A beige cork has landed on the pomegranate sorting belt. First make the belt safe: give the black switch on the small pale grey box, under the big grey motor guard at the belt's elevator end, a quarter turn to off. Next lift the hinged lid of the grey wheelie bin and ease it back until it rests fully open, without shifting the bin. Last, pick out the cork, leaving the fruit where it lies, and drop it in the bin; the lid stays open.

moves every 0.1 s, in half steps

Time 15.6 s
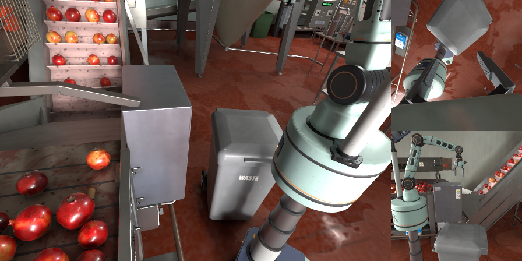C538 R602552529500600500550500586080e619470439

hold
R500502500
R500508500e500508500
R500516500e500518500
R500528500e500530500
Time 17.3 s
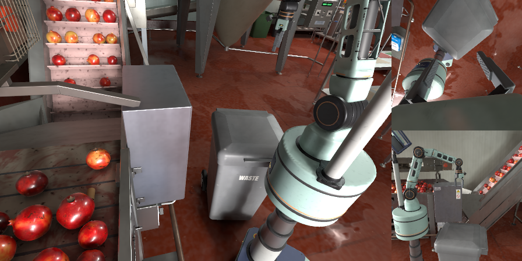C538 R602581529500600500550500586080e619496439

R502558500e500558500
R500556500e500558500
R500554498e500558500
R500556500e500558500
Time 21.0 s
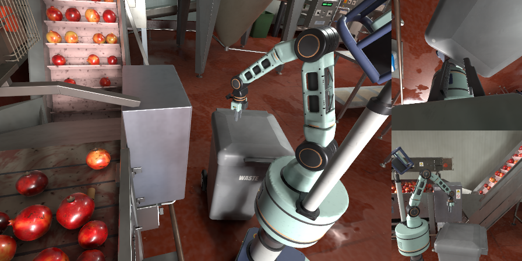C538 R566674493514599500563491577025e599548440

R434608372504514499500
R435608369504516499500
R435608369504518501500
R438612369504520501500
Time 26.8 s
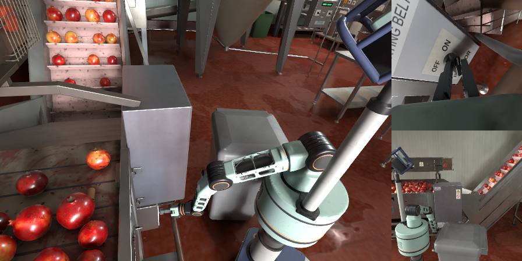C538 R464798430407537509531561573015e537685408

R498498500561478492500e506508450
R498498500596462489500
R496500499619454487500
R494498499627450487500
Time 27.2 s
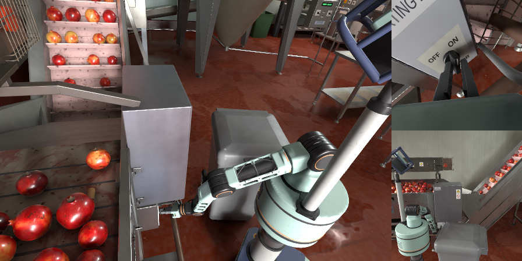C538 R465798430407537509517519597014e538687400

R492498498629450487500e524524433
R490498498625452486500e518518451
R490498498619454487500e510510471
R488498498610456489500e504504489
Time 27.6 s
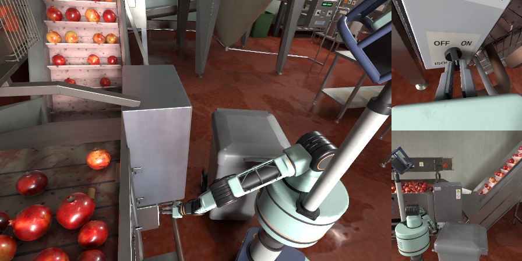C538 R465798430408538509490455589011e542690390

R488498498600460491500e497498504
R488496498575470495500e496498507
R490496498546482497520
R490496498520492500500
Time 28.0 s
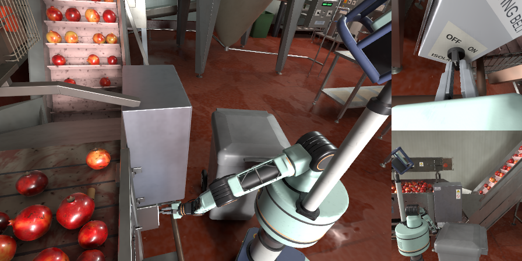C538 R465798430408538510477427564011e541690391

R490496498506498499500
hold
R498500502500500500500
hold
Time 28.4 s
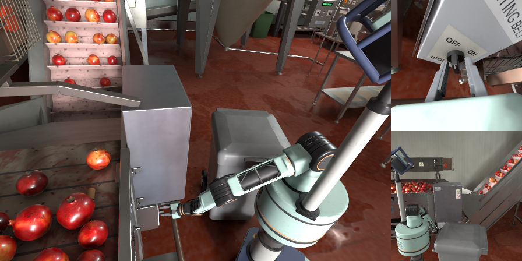C538 R463798430408537510476426563030e541690391

hold
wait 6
R502498498
hold
hold
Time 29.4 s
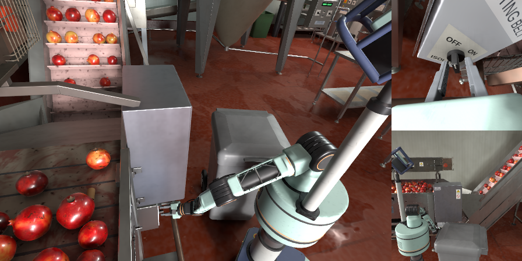C538 R464798430408537509476426563030e541690391

hold
hold
R525490497
R552478494
R580466489494502499500
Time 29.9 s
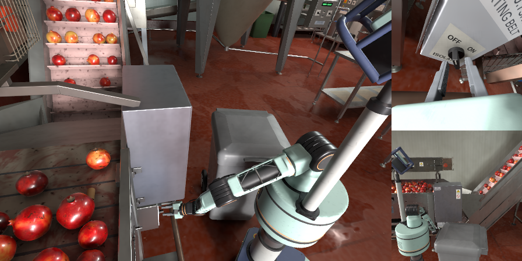C538 R468796429408537509476426563030e541689390

R593460486486506497500
R598464479471514492500
R598470471456520487500
R593488472443524480500
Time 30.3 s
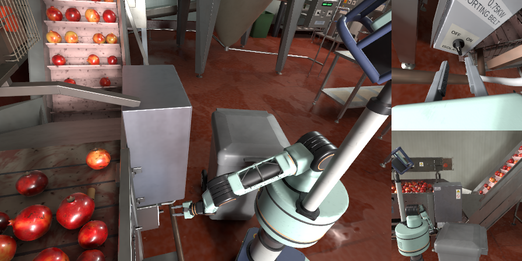C538 R483791426410543510479438575030e538679384

R588508477437524477500
R581532492436522473500e477470555
R575550501439522469500
R567558509445520469500
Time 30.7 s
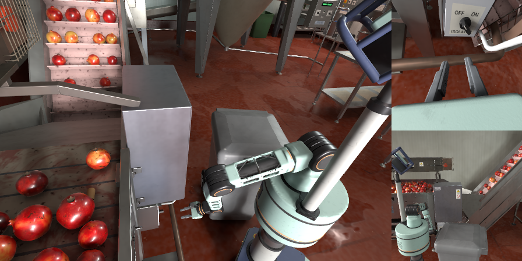C538 R496796424418558504483470594030e534672391

R560556514455516473500
R548546514464512476500
R538536512473510482500
hold
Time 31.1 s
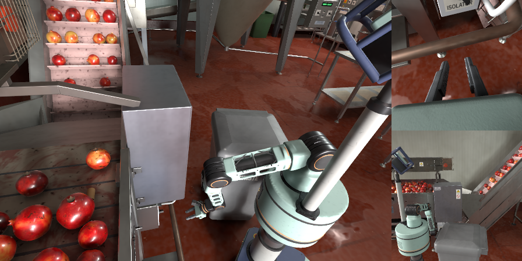C538 R504803426426567497487491599030e532673402

R514510503491504494500
hold
R502500500
hold
hold
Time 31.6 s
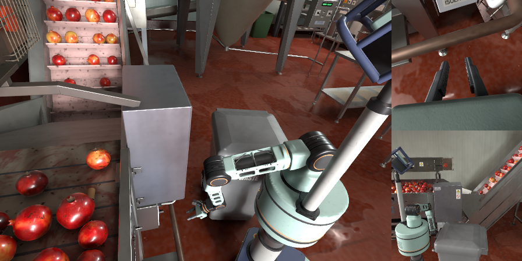C538 R505804426427568496488494599030e532673404

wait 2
R500492500e501492496
R500478500e501478496
R500458500e500460498
R500442500e498442500
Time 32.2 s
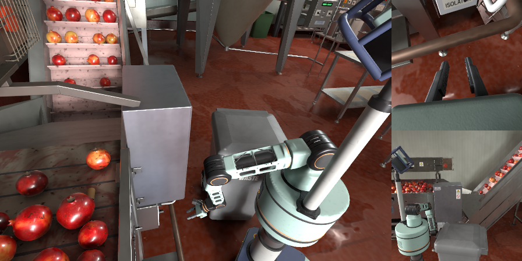C538 R505801426427568496488493599030e532671404

R500428500e496428499
R500428500e496428499
R500432500e498434500
R500438500e498438500
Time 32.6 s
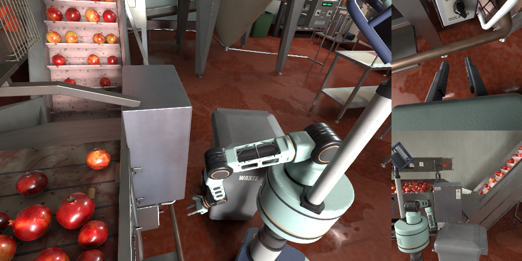C538 R505790426427568496488493599030e532660403

R500446500e500446500
R500446500e500448500
R502448500e500448500
R502448500e500448500
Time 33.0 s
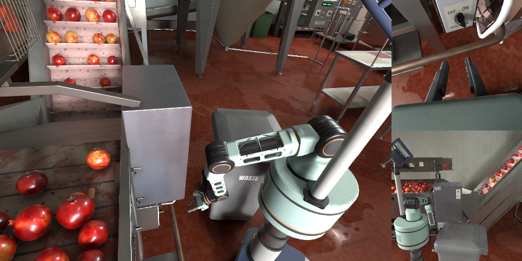C538 R505782426427568496488493599030e532651403

R502454500e502454500
R500468500e504466501
hold
hold
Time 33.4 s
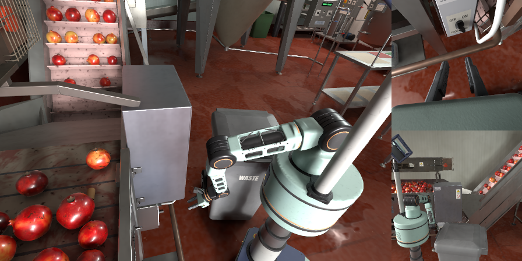C538 R505776426427568496488493599030e532645404

hold
hold
R506508499489504492470
R512522500477510483500
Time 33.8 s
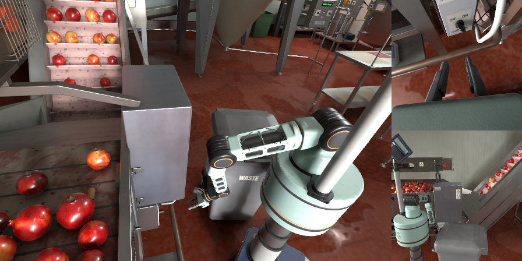C538 R505777426428569495489496599030e532645404

R522536504461518470500
R529542508453524462500
R538538512448530455500
R544530515449532451500e504476613
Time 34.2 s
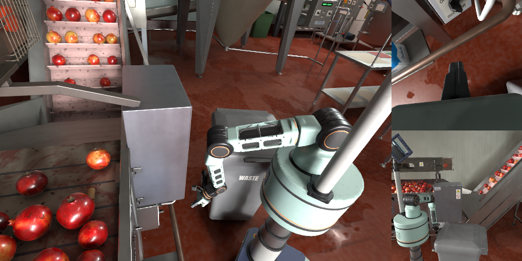C538 R509783427441580485504521598000e532644417

R552518515451536449500
R556506515455540448500
R561488510460544447500
R562472506464546446500
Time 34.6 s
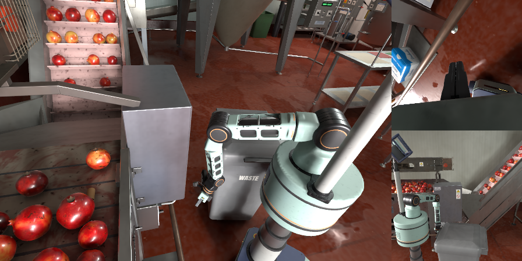C538 R518784429460588475533539586000e533638435

R565454503471546443500
R566440505477548440500e524416605
R568426516490546439500e524404593
R570418528502544437500
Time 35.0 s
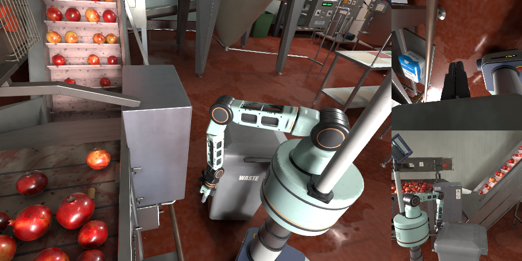C538 R528775430482594471565533568000e536626451

R574414549519536436500
R576416566531526437500
R585418574540514435500
R594420572542504433500
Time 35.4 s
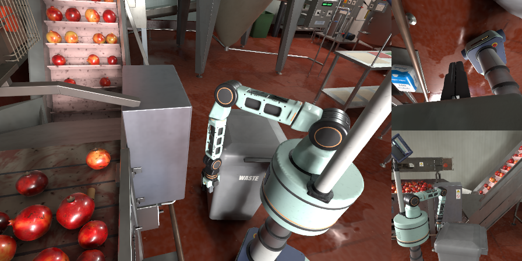C538 R540763441512598487580498560000e541612462

R606420560541496429500e505458505
R615418548539492428500e490474480
R617418536539488428500e478484459
R618418530540486431500
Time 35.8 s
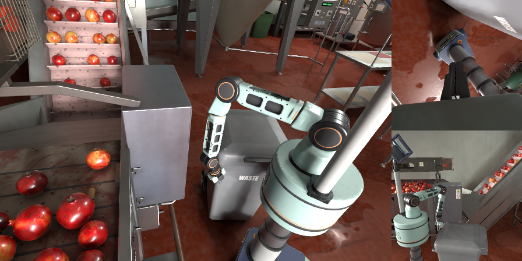C538 R557750448548588509569457558000e541606461

R615418527546484434500
R608418530551482439500
R595416535558478446500
R580414538560474455500e455522377
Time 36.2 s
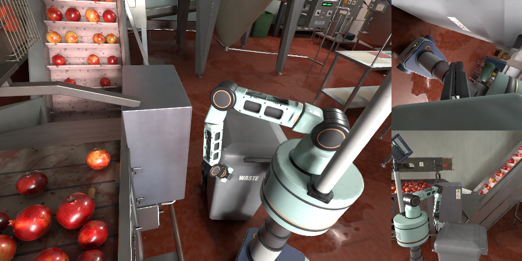C538 R574738453570563535545424547000e534606447

R561416541558474463500
R543424539553474472500
R526436532543478480500
R516450524533482486500
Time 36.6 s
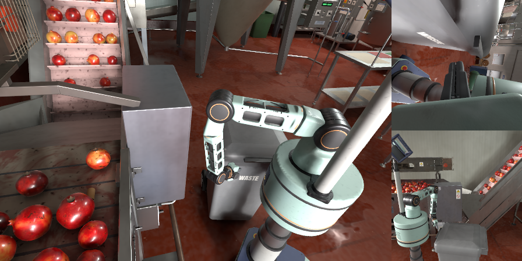C538 R581727459571539558527408528000e529609430

R507468514
R504484509511494496500
hold
R502498500
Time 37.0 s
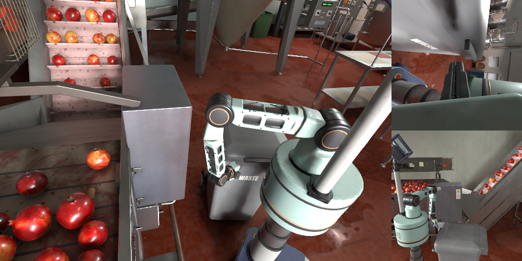C538 R581724461570533563524406523000e528610425

hold
hold
hold
R498500500
